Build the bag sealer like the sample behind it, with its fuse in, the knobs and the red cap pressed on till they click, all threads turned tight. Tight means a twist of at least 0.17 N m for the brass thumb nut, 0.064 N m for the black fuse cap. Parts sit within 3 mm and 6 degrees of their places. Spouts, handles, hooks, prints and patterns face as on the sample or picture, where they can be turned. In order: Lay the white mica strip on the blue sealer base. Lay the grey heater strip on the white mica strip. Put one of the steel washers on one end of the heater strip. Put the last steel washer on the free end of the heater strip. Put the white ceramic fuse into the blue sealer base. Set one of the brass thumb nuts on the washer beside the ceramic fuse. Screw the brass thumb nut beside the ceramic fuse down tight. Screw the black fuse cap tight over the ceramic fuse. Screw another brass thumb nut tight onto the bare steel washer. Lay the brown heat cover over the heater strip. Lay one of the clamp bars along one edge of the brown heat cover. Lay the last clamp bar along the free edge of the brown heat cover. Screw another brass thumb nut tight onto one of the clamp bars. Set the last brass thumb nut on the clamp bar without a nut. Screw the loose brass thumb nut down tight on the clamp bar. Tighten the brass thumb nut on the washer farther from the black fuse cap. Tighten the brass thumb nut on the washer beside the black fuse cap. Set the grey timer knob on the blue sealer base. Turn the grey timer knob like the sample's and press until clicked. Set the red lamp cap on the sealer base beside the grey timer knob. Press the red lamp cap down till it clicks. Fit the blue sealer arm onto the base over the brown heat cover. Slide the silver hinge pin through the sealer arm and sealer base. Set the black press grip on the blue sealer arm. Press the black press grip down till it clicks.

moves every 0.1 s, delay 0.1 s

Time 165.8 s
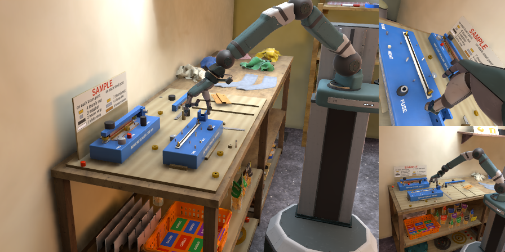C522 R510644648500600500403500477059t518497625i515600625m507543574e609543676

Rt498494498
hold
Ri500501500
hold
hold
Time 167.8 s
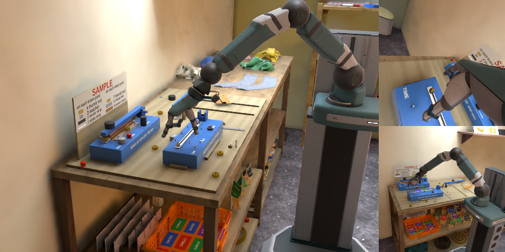C522 R492644588500600500403500475072t515488623i515606624m507543574e592543622

B573501505
B573500504
B572500503
B570500505
B567501505
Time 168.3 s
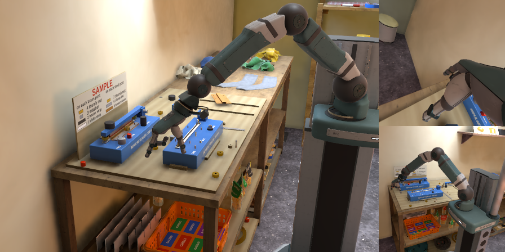C522 R481645548500600500404500473072t515488623i515606624m507543574e581543584

B563500504
B558500503
B553500503
B547500504
B541500503
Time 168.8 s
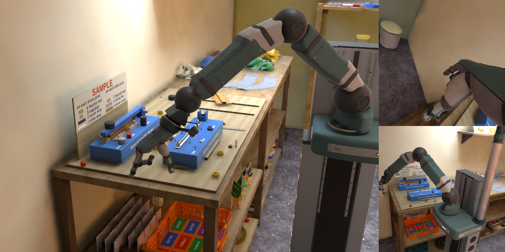C522 R473645516500600500404500471072t515488623i515606624m507543574e572543552

B534500503
B527500502
B519500501
B512500501
B504500499
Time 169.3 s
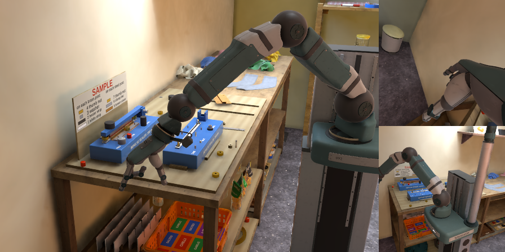C522 R470645500500600500404500471072t515488623i515606624m507543574e567543535

B500500490
B499500476
R500500501 B500500462
B500500449
R499500501 B500500439
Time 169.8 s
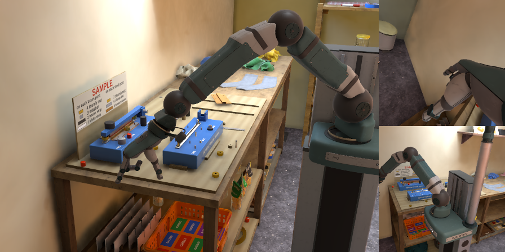C522 R465645513500600500402500478072t515488623i515606624m507543574e565543538

B500500431
R500500501 B500500427
R500500500500500500500 B500500424
B500500425
B500500429
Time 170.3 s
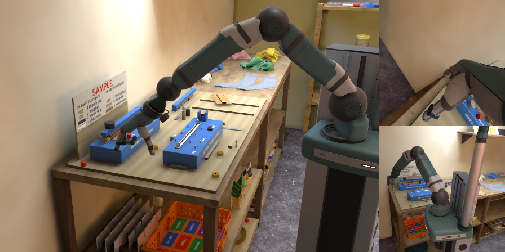C522 R457644558500600500400500504072t515488623i515606624m507543574e560544555

B500500437
B500500445
R501500500 B500500456
R501500499 B500500470
B500500485
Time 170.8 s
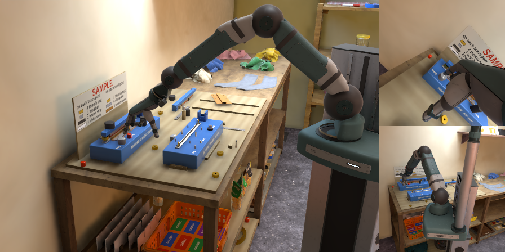C522 R459645594500600500403500525072t515488623i515606624m507543574e559544571

R500499498
hold
R500500500
hold
hold
hold
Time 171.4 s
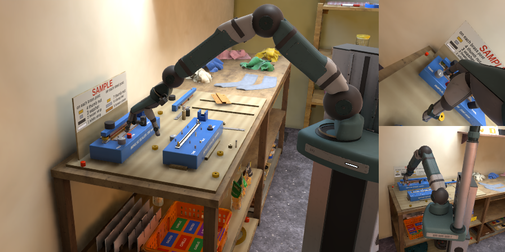C522 R459644596500600500403500526072t515488623i515606624m507543574e559543573

hold
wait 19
R501486500t500508502i500495502
R503472502500501500500t500518502i500488502
R509461508498504501500
R516459516497508502500t500511500i500488500
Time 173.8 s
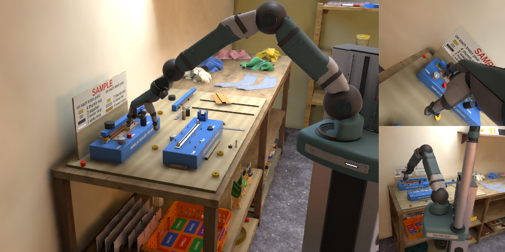C522 R460637596499600500404500527055t515500625i515597626m507543574e562541572

R524464523496512502500t500510500i500490500
R530472529495514503500t500511500i500490500
R532479531495515503500t500511500i500489500
R533484532495516503500t500509500i500490500
R533487532495516504500t500509500i500489500
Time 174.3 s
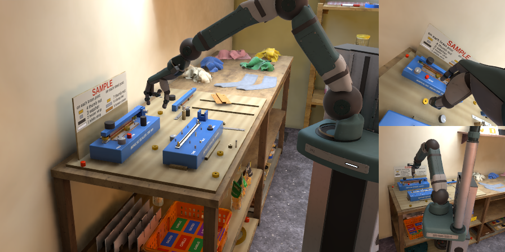C522 R473621609493599492413498549030t515516625i515580626m507543574e576530573

R533488532495516504500t500501500i500495500
R532487531495516504500t500503499i500494499m500500499
R532488531495515504500t500504500i500495500m499500500
R532488531496515504500
R532488531496515504500t500501500i500498500
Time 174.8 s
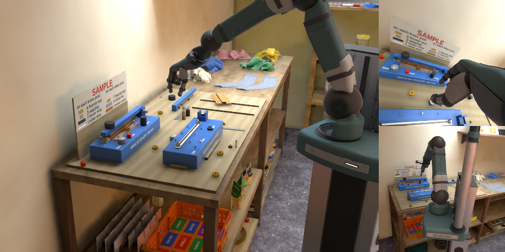C522 R490614625482597487431497572018t515523625i515569626m506543574e589524574

R532488531495516504500t500506499i500493499m500500498
R532490530495516504500t500501500i500499500m500501500
R532493530496516505500
R532500530497515505500
R529513528497514504500m500500501
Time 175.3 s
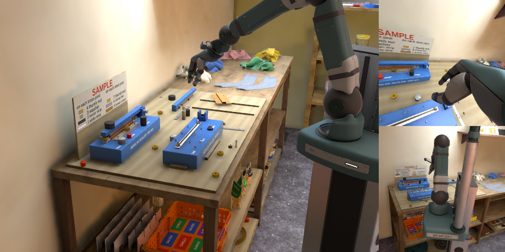C522 R506609640469594486455498589014t515526625i516567626m506544574e598521574

R526528525497512504500
R517541517498508503500
R509548509499504501500
R504551504
R502550502
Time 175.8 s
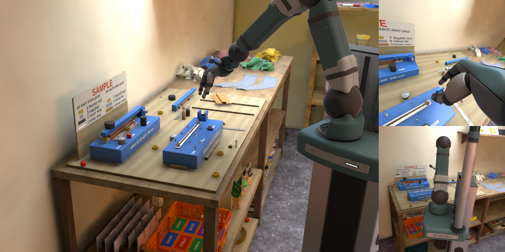C522 R514628649462592488470500595015t515526625i516568626m506544574e596523580

R501542501
R501532500
R501517500
R501506500
hold
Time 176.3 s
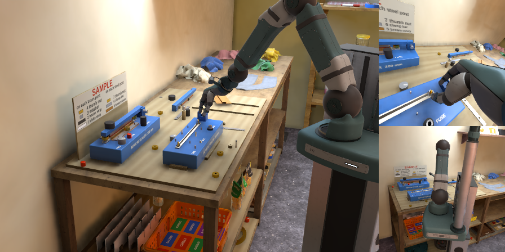C522 R515644649462592488470500595015t515526625i516568626m506544574e587530589

hold
R491505497500498500500
R484511494501496499500
R487516495501496499500
R494517498
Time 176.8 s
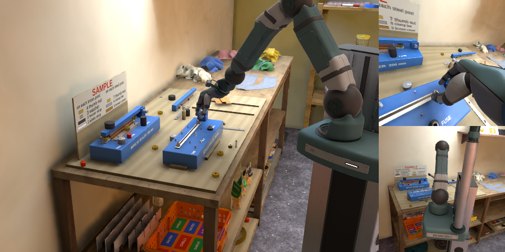C522 R511648648464592487466500594015t515526625i516568626m506544574e584531590

R498513499
R500509499
R500504499
R500502500
hold
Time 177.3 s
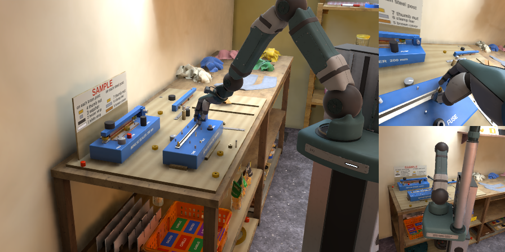C522 R510653647464592487465500594015t515526625i516568626m506544574e581535592

R500500500t500506500i500494500
hold
Rt500506500i500494500
Rt500506500i500493500
Rt499506500i500494500
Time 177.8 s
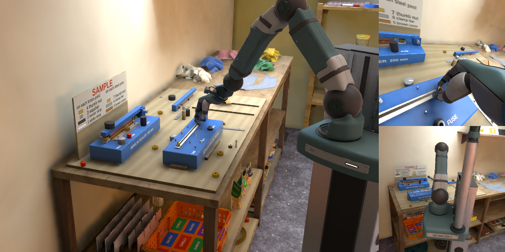C522 R510653647464592487465500594006t515531625i516562626m506544574e581535593

Rt500503499i500496499
Rt500506497i501494497m500500498
Rm500500497
hold
Rm500500497
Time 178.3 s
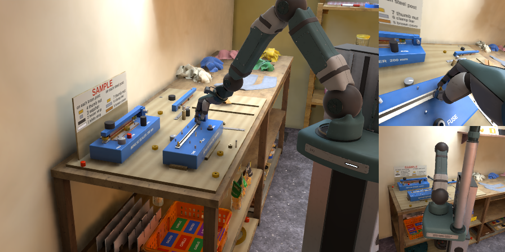C522 R510653647464592487465500594004t515532624i516560625m506544572e581535592

hold
Rm500500497
hold
Rt501506499m500500497
hold
R500498500
R500495500
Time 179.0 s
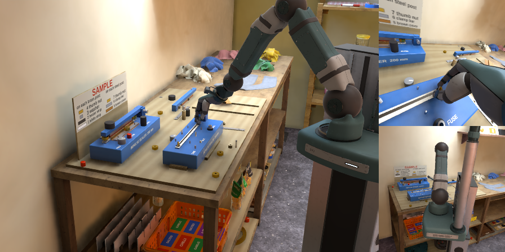C522 R510653647464592487465500594005t516532624i516560625m506544567e581535593

R500492500t500505499i501496499
R501489500t500504499
R501487500500500499500
R500487500m500500501
R500490500t499502501i499499501m500499507
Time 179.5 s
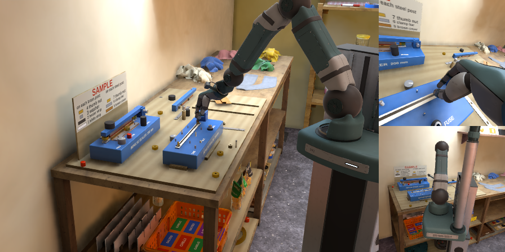C522 R510648647464592487465500594000t516536624i517556624m506544567e583533591

R500495500500500500500
Rt499503501i500498501m500500505
R500500500t500501500
R502499499t500488500i499513500
R506498497
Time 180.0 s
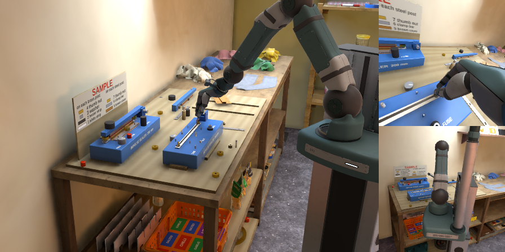C522 R510646647464592487465500594000t515538625i516555626m506543574e584531589

R508498495
R508498495
R506498497i500501500
hold
hold
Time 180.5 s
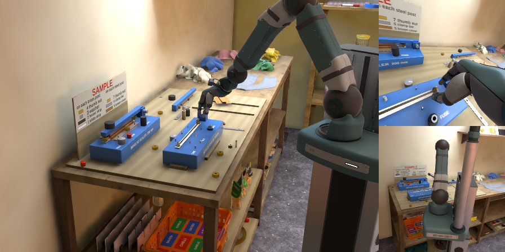C522 R514645645464593487466500594014t515526625i515568626m506544574e586530588

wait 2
R498501501501496496500t500502500i500498500
R496501502502491491500t500506499i500495499m500500498
R495501502502488489500t500502500i500499500m500500501
R495502502502488489500t500504499i500496499m500500499
R495502502502488489500t500499500i500501500m500500501
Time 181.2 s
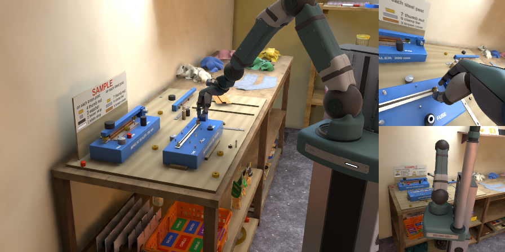C522 R513645646476596486456502590009t515530624i516565625m506543573e585530588

R495501502502487489500t500503499i500497499m500500499
R495501502502487490500m500500497
R495502502502487490500
R495503503501487490500m500500497
R495504503501488491500m500500498
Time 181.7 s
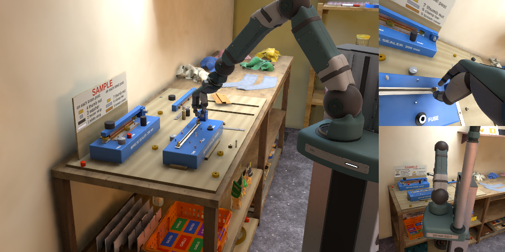C522 R511647647498599486437509577006t515532623i516562624m506544571e582533590

R496508502501489493500m500500498
R497511501501491494500
R498511500t500497501i499502501m500500502
R499509500500499499500
R500505500
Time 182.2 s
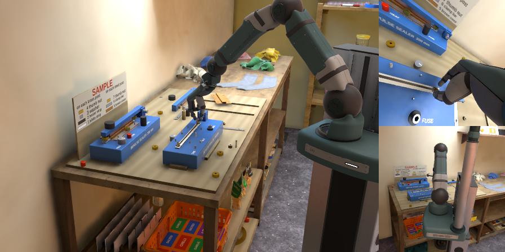C522 R510651648512599489426517566006t515532623i516562625m506544569e578537593

Ri500501500m500500502
R500500500500500500500m500500502
Rt500505500i500495500m500500503
Ri500496500
Ri501495500
